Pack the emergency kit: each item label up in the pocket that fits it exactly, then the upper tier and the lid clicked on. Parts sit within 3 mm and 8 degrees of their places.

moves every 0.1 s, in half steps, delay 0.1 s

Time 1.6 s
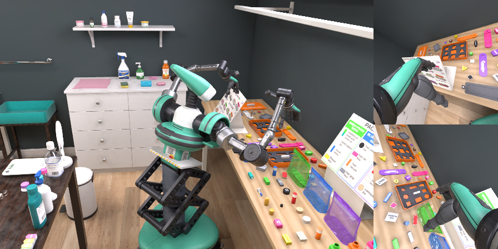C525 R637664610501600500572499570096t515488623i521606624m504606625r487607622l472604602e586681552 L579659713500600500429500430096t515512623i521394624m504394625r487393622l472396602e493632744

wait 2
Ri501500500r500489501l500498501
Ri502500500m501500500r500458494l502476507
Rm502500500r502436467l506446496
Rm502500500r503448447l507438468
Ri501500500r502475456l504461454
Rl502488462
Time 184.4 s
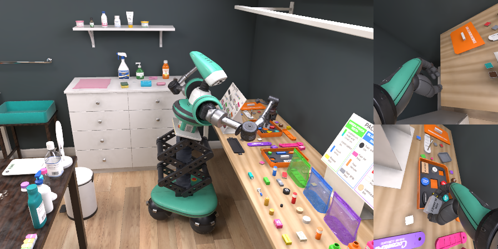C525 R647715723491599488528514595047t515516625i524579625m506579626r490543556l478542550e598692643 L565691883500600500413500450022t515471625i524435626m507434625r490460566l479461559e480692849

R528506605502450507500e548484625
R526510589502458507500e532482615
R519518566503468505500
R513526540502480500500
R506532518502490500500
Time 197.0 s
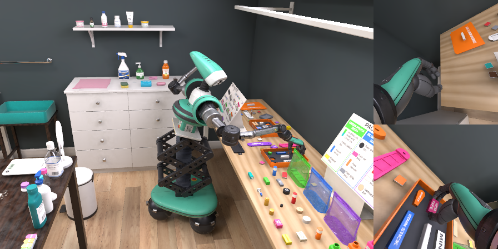C525 R676731645518598490598483514037t514519625i524571625m506571626r490543556l478542551e565686615 L565691883500600500413500450022t515471625i524435626m507434625r490460566l479461559e480692849

R502506492519498498500
R501506496
R500506498502500500500
hold
hold
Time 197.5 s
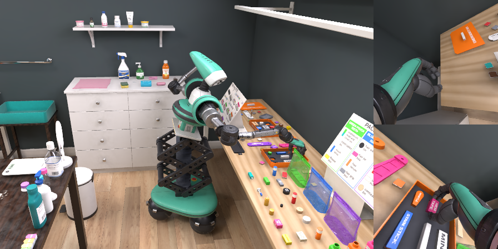C525 R676731645518598501597482513037t515519625i524572625m506571626r490543556l478542551e563686614 L565691883500600500413500450022t515471625i524435626m507434625r490460566l479461559e480692849

hold
Rt500507499i499496500m500496499
Rt500499500i500499500m500499500
Ri500501500m500501500
Rt500498500i500502500m500502500
Rt500497500i500502500m500502500
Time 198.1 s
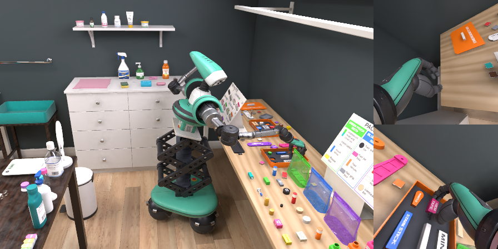C525 R676731645518598502597482513039t515518625i524573626m506573626r490543556l478542551e563686614 L565691883500600500413500450022t515471625i524435626m507434625r490460566l479461559e480692849

Rt500496500i500502500m500502500
Rt500494500i500504499m500503499
Rt500493500i500503499
Rt500492500i500502500
Rt499492500m500503500
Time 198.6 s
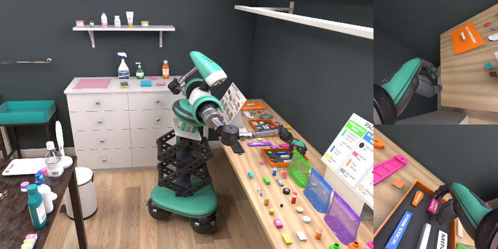C525 R676732645518598502597482513044t515518624i524577625m506575625r490543556l478542551e563686614 L565691883500600500413500450022t515471625i524435626m507434625r490460566l479461559e480692849

R498496500t499492501m500503501
R498478500t499492501
R500454502
R497434505t501503500r500499502l500499501
R485432521500494502500t501506500r500498506l500498505
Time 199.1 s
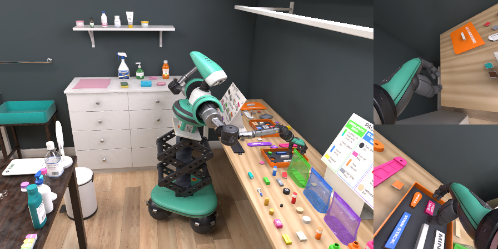C525 R676727644518598501597482513055t514509625i524578625m506578626r490543556l478542551e563685614 L565691883500600500413500450022t515471625i524435626m507434625r490460566l479461559e480692849

R467444543496486507500t501507500m500499500r500498504l500498504
R451460568495478511500r500498507l501499506
R436476586496474516500
R431488592496472516500r500499505l501500504
R433498589498474516500l500500502
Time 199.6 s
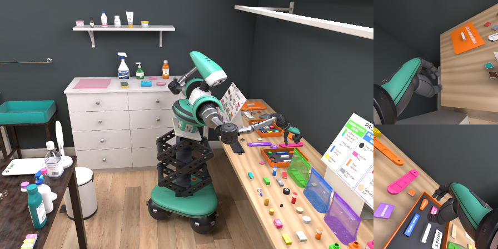C525 R666715657512599501596489526047t515515625i524578625m506578626r490540564l479539557e562683613 L565691883500600500413500450022t515471625i524435626m507434625r490460566l479461559e480692849

R442508579499476514500
R451514566499480512500e506498501
R464522549500484508500
R477528529501490504500
R488534514501496504500
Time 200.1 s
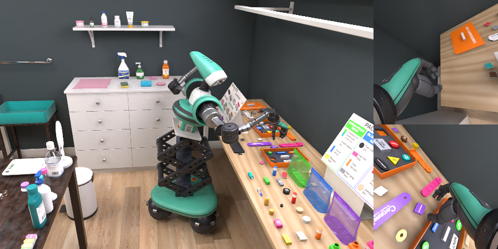C525 R652717675502600500590499544047t515516625i524578625m506578626r490540566l479539559e563682614 L565691883500600500413500450022t515471625i524435626m507434625r490460566l479461559e480692849

R497528503
R500520500
hold
hold
hold
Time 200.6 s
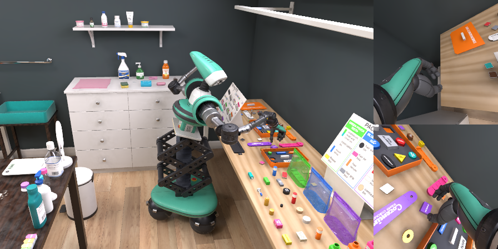C525 R651723677500600500589500546047t515516625i524578625m506578626r490540566l479539559e563683614 L565691883500600500413500450022t515471625i524435626m507434625r490460566l479461559e480692849

R500510500t500499500i500501500m500501500
R500522500500498500500
R500534500
R502540500
R502540500
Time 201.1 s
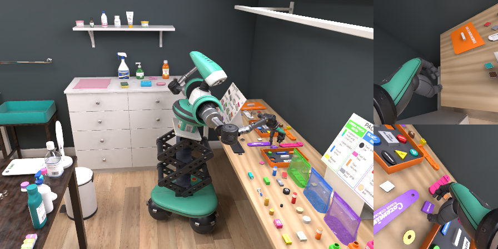C525 R651728677500600500589500546049t515515625i524578625m506578626r490540566l479539559e563684614 L565691883500600500413500450022t515471625i524435626m507434625r490460566l479461559e480692849

R500534502
R498524500
R498516500
R500508500
hold
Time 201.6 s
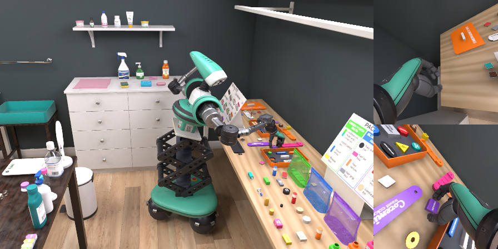C525 R651735677500600500589500546049t515515625i524578625m506579626r490540566l479539559e563685614 L565691883500600500413500450022t515471625i524435626m507434625r490460566l479461559e480692849

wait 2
Rt500507500i500494500m500493500
Rt500512500i500489500m500488500
Rt500513500i500488500m500488500
Rt500505499i499497500m500497499
Rt500509498i499498499m500497498r500501498l500500498
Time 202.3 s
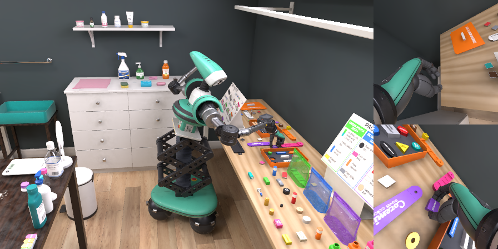C525 R651735677500600500589500546033t515522625i524570626m506570626r490540566l479539559e563685614 L565691883500600500413500450022t515471625i524435626m507434625r490460566l479461559e480692849

Rt501515496i499496498m500495497r500500497
R500488500i499494498m500494497l501500497
R500468500t501515496i499492498m500491497r500500497
R500442502500498498500r500500497l501501498
R500422508500496500500l501501498
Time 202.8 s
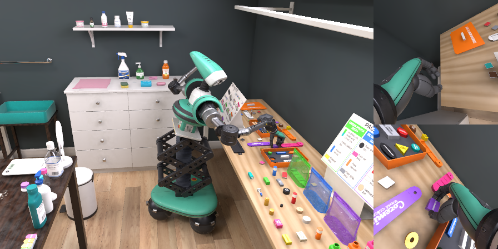C525 R651733677500600500589500546031t515524624i523571625m507570625r490540563l479539556e563685614 L565691883500600500413500450022t515471625i524435626m507434625r490460566l479461559e480692849

R505418532502486499500r500500497l500500498
R510434568504474499500m499492498l500500498
R515458602505460497500e570520535
R519476626506452493500r500501498l500501498e583520549
R518490638508446492500
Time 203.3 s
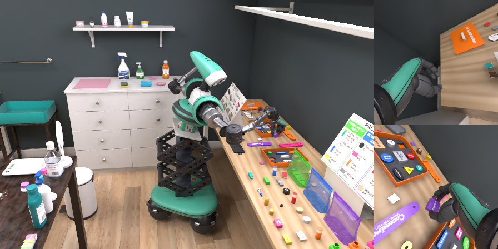C525 R653716689501600502580497561031t515524624i523570625m506570625r491540559l479540553e572686618 L565691883500600500413500450022t515471625i524435626m507434625r490460566l479461559e480692849

R519496642508446492500
R520498640506446491500r499501498l500501499
R518500640507446489500
R518502640507446489500
R518500640507446487500r500502499e567510609
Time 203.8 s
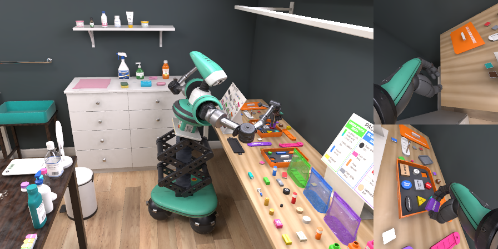C525 R658715725506599509543489590031t515524624i523570625m506570625r490542556l478542551e594693637 L565691883500600500413500450022t515471625i524435626m507434625r490460566l479461559e480692849

R519500636505448487500e559502615
R520502632505450487500e549498623
R517508619505454487500e537496620
R515512602503462488500
R511520575502472490500
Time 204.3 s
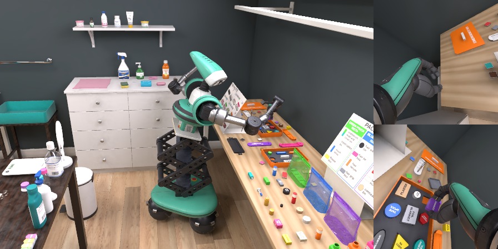C525 R662715759509598517498483599031t515524624i523570625m506570625r490543556l478542551e608693667 L565691883500600500413500450022t515471625i524435626m507434625r490460566l479461559e480692849

R507530549502482492500
R505534524
R502534509500498498500
R502524500
hold
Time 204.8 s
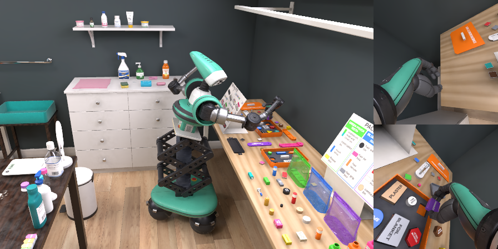C525 R664722771511598519482483597031t515524624i523570625m506570625r490543556l478542551e609695681 L565691883500600500413500450022t515471625i524435626m507434625r490460566l479461559e480692849

hold
hold
R499506498502498500500
R499514498502496500500
R499520498502494500500
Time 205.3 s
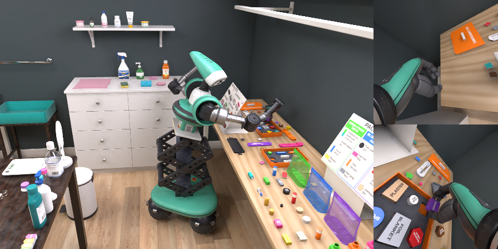C525 R664724771511597520482483597031t515524624i523570625m506570625r490543556l478542551e609696680 L565691883500600500413500450022t515471625i524435626m507434625r490460566l479461559e480692849

R498522500t500514497
R498522500
R500522500
R500520500
R500516500
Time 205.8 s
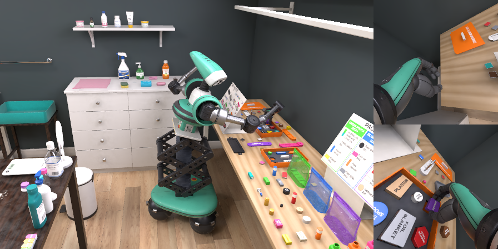C525 R664730771511597520479482596031t515524624i523570625m506570625r490543556l478542551e608698681 L565691883500600500413500450022t515471625i524435626m507434625r490460566l479461559e480692849

R497508497
R495504495
R499502496498498508500
R504504499496498516500
R508504500495498519500
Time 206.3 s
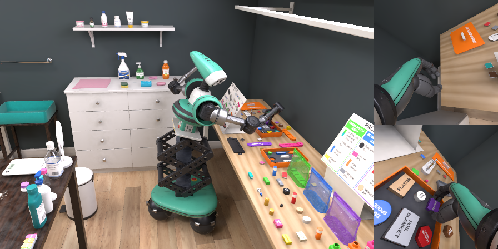C525 R663732770507598520479482596031t515524624i523570625m506570625r490543556l478542551e608700681 L565690883500600500413500450022t515471625i524435626m507434625r490460566l479461559e480692849

R508504500495498519500
hold
R502502499499500506500
hold
hold
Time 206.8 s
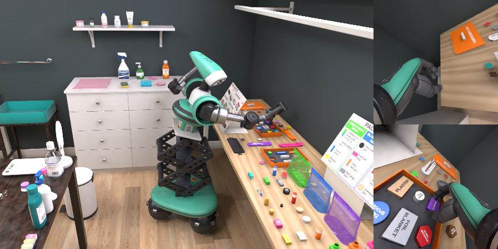C525 R664732770496598517480482596031t515524624i523570625m506570625r490543556l478542551e608696689 L565691883500600500413500450022t515471625i524435626m507434625r490460566l479461559e480692849

Rt500511497i500494499m500494498
Rt500504500i500498500m500498500
Rt500499500i500501500m500501500
Rt500498500i500501500m500501500
Rt500498500i500502500m500501500
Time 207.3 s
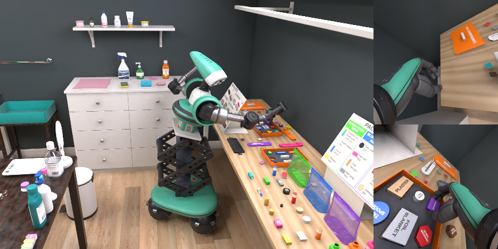C525 R664732770496598517480482596033t515524624i524572625m506572626r490543556l478542551e608696689 L565691883500600500413500450022t515471625i524435626m507434625r490460566l479461559e480692849

R500502500t500497500i500502500m500502500
Rt500496500i500502499m500502499
Rt500495500m500502499
Rt500494501
Ri500499500
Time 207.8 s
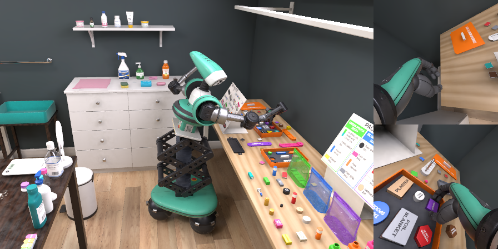C525 R664732770496598517480482596038t515522624i524574624m506575625r490543556l478542551e608696689 L565691883500600500413500450022t515471625i524435626m507434625r490460566l479461559e480692849

R500498498t500494501
R500482498
R500460498
R502436500500504500500t500499500i500500501r500498502l500499502
R507426498500510500500t500502500i500501501r500499504l501498503e509464490
R516436492497522503500r500498507l501498506
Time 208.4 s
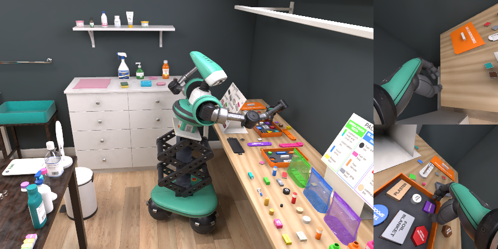C525 R664726770496598517481482597043t515516625i524573625m506575625r490543556l478542551e609693689 L565691883500600500413500450022t515471625i524435626m507434625r490460566l479461559e480692849

R530452487495538505500
R541474483492552506500r500500504l500500503
R546486478490562506500r500500502l500500502
R549494477490566506500r500500502l500500502
R551496477490568506500
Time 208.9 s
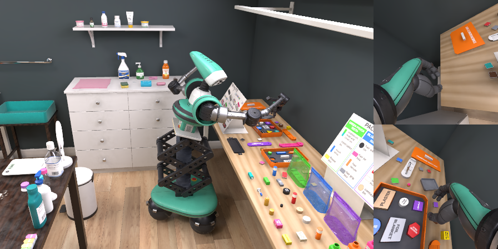C525 R672715767497599513517487598041t515518625i524574625m506575625r490541563l479540558e610687683 L565691883500600500413500450022t515471625i524435626m507434625r490460566l479461559e480692849

R551500477490568506500r500500502e503476488
R551500477491568504500r500499501e503472495
R551500475491568502500r500499501e501472504
R551498477492566500500
R548498479492564500500
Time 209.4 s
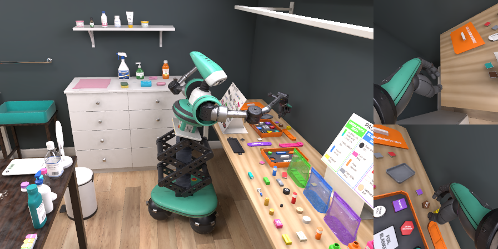C525 R685715760498600507569497572041t515518625i524574625m506575625r490540566l479540559e611682681 L565691883500600500413500450022t515471625i524435626m507434625r490460566l479461559e480692849

R546504480492560500500
R541506483492554498500
R532512485492544498500
R523522489494532499500
R514532493496520499500
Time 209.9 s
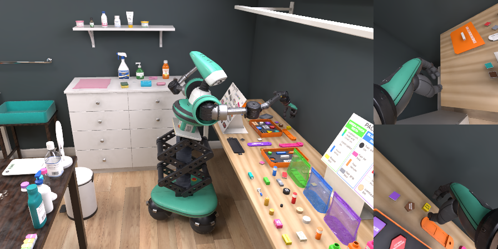C525 R696716755500600501595500531041t515518625i524574625m506575625r490540566l479540559e610677690 L565691883500600500413500450022t515471625i524435626m507434625r490460566l479461559e480692849

R507536498498510500500
R502530499
R500516500
hold
hold
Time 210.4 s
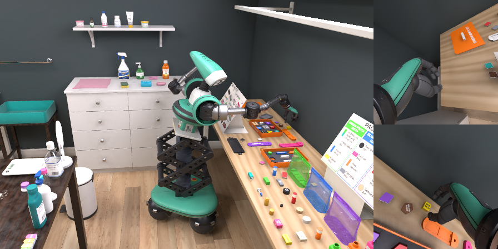C525 R698723754500600500598500522041t515518625i524574625m506575625r490540566l479540559e610680694 L565691883500600500413500450022t515471625i524435626m507434625r490460566l479461559e480692849

R500510502500504500500t500501500
R501522502500506500500
R503534503500508500500
R504538501500508500500
R501538502500508500500
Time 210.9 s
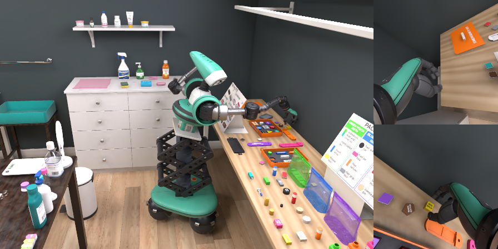C525 R699728755500600500598500518041t515519625i524574625m506575625r490540566l479540559e609682695 L565691883500600500413500450022t515471625i524435626m507434625r490460566l479461559e480692849

R500534502
R500522500
R500516498
hold
hold
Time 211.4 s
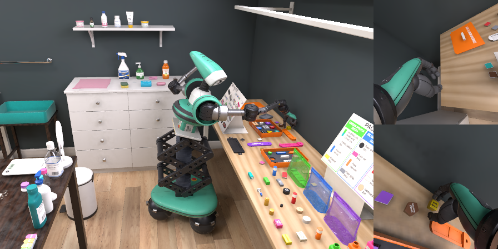C525 R699735755500600500599500515041t515519625i524574625m506575625r490540566l479540559e609685697 L565691883500600500413500450022t515471625i524435626m507434625r490460566l479461559e480692849

hold
Rt500504500i500497500m500498501
Rt500510500i500491500m500492501
Rt500513499i500488500m500488500
Rt500508500i500489500m500488500
Rt500505499i500498499m500498499
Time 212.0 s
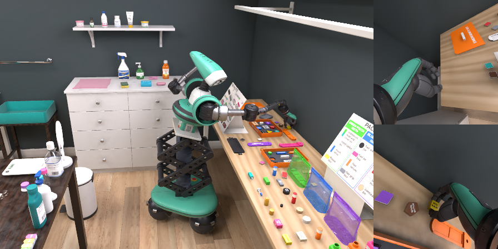C525 R699735755500600500599500515023t515528625i524566626m506567626r490540566l479540559e609685697 L565691883500600500413500450022t515471625i524435626m507434625r490460566l479461559e480692849

Rt501511497i499498498m500498498r500500498l500500498
Rt501517495i499496498m500497497r500500497
Rt501514495m500494497l501500497
R500496500t501513496i499492498m500492497r500500497
R500480500i499491498r500500497l501501498
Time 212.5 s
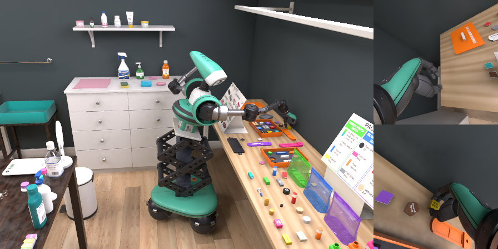C525 R699735755500600500599500515022t515530624i524566625m507567625r490540563l479540557e609685697 L565691883500600500413500450022t515471625i524435626m507434625r490460566l479461559e480692849

R498458500l500500498e504476491
R497434495m499493498r500500497l500500498e506466485
R495422486e506464477
R482426463501500502500r500501497l500501498e508470440
R469442431e506480397
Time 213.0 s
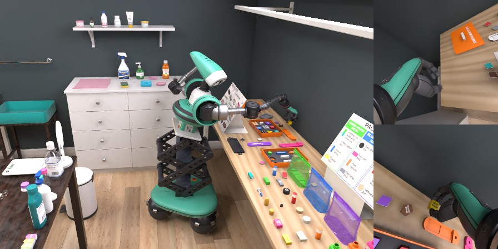C525 R698721754500600500599500515021t515530624i524565625m506567625r490540559l479540554e610679694 L565691883500600500413500450022t515471625i524435626m507434625r490460566l479461559e480692849

R456464399503500505500e500492364
R450480383505500505500r499501498l500501498e487502355
R444494375504502507500e472508358
R444500375504500507500e460510367
R444502375502500507500r500502499e449508377
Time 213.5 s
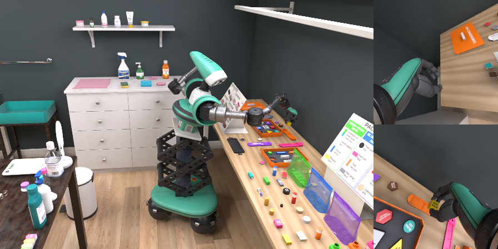C525 R688715731498600503599502515021t515530624i524565625m506566625r490541556l478542551e608678663 L565691883500600500413500450022t515471625i524435626m507434625r490460566l479461559e480692849

R444502375502500507500e443508388
R444500375504502507500e434506396
R444500373504500507500e425504402
R444502373502500507500
R444500375502500507500
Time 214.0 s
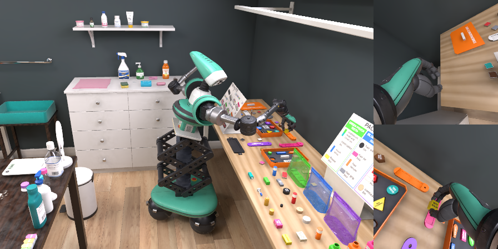C525 R673715696494600506599505514021t515530624i524565625m506566625r490543556l478542551e592679634 L565691883500600500413500450022t515471625i524435626m507434625r490460566l479461559e480692849

R444500375504500509500
R444500375
R444502373502502507500
R444500373502502507500
R444500375504500507500
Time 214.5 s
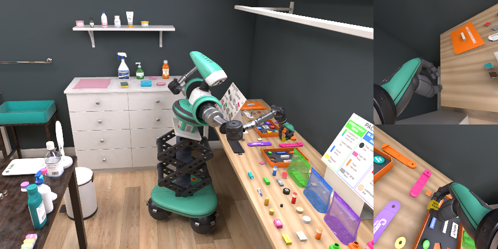C525 R658715665489599509599510513021t515530624i524565625m506566625r490543556l478542551e570679616 L565691883500600500413500450022t515471625i524435626m507434625r490460566l479461559e480692849

R445500378505500505500
R448502383503500505500
R452504390503502505500
R458508408503502505500
R467514424503500505500
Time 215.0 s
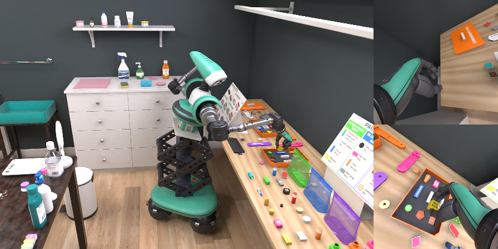C525 R645715636485598512598513513021t515530624i524565625m506566625r490543556l478542551e548677610 L565691883500600500413500450022t515471625i524435626m507434625r490460566l479461559e480692849

R477524449e474504496
R487532470500500502500
R495532488
R499528498
R500516500
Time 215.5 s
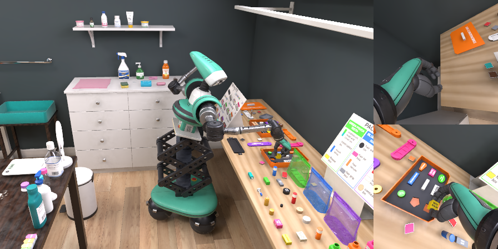C525 R641722626483598513598515513021t515530624i524565625m506566625r490543556l478542551e542677609 L565691883500600500413500450022t515471625i524435626m507434625r490460566l479461559e480692849

hold
hold
hold
R498506501500502500500
R498514501500504500500
R496520499500506500500
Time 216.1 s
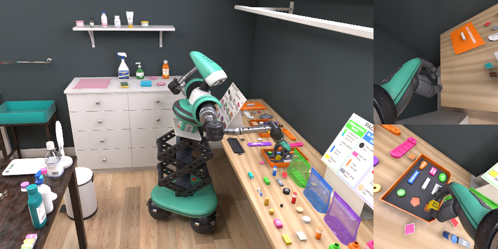C525 R641724626483598513598515512021t515530624i524565625m506566625r490543556l478542551e542677609 L565691883500600500413500450022t515471625i524435626m507434625r490460566l479461559e480692849

R496522499502506499500
R496524499
R500522500500502500500
R500518500
R500516500
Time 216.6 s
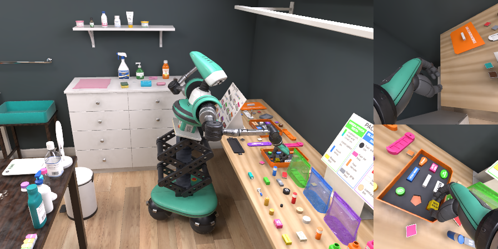C525 R640730626484598514598515509021t515530624i524565625m506566625r490543556l478542551e540677609 L565691883500600500413500450022t515471625i524435626m507434625r490460566l479461559e480692849

R500510498
R503506497499500498500
R500504500492500490500
R495506503486500482500
R492506506483500477500
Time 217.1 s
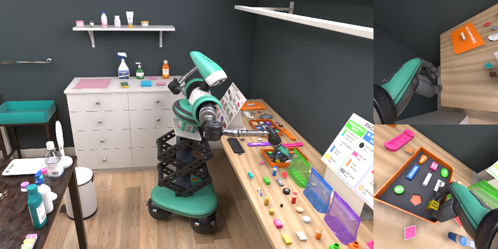C525 R641732626488599510599511509021t515530624i524565625m506566625r490543556l478542551e540676609 L565691883500600500413500450022t515471625i524435626m507434625r490460566l479461559e480692849

R492506506483500477500
R495504505489500485500
hold
hold
hold
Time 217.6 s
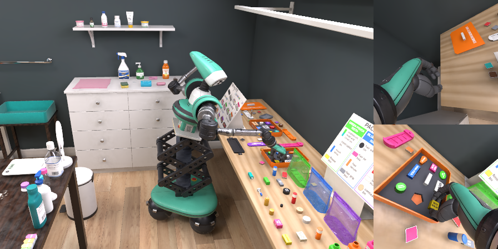C525 R640733627501600501600499508021t515530624i524565625m506566625r490543556l478542551e533675609 L565691883500600500413500450022t515471625i524435626m507434625r490460566l479461559e480692849

Rt500507499i499496499m500497499
Rt499500500i500499500m500499500
Rt500499500i500501500m500501500
Rt500498500i500502500m500502500
Rt500498500i500503500m500503500
Rt500498500i500503500m500503500
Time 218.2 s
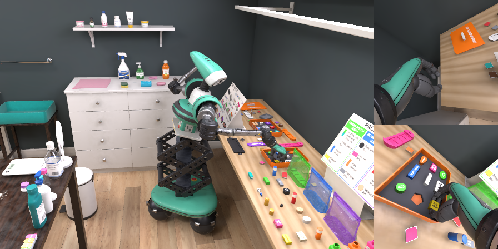C525 R640733627501600501600499508025t515528624i524567626m506568625r490543556l478542551e533675609 L565691883500600500413500450022t515471625i524435626m507434625r490460566l479461559e480692849

Rt500497500i500503500m500503500
hold
R500490500t501497500m500502500
R500470500
R501446502t500499500m500499500r500499502l500499501
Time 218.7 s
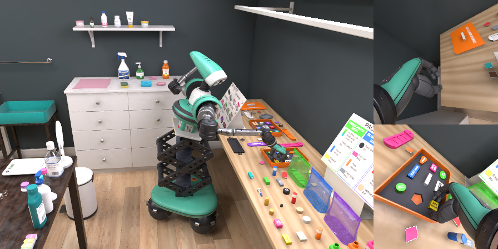C525 R640732627501600501600499508031t515525624i524570625m506571625r490543556l478542551e533675609 L565691883500600500413500450022t515471625i524435626m507434625r490460566l479461559e480692849

R504428509r500497503l501497503
R511428531r500499505l501498505
R523442565r500499504
R536462599r500501505l500500502
R543480619500502502500r500499505l500500503
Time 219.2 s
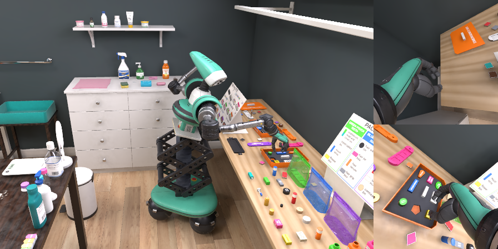C525 R642717633501600501600499508031t515524624i524570625m506570625r490541560l479539555e536675609 L565690883500600500413500450022t515471625i524435626m507434625r490460566l479461559e480692849

R545492628
R546496632498502500500r500499503l500500503
R546498632e612516529
R546500632500502500500
R547498631i500499500
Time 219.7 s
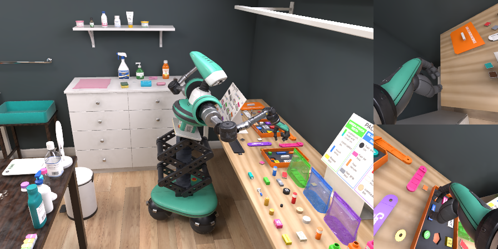C525 R655715668500600500600500507031t515524624i524570625m506570625r490540566l478539559e561679613 L565690883500600500413500450022t515471625i524435626m507434625r490460566l479461559e480692849

R545502630500502500500
R545500630499502498500
R544500632e599502583
R544500632500502498500e593496594
R545498630500502500500e584496603
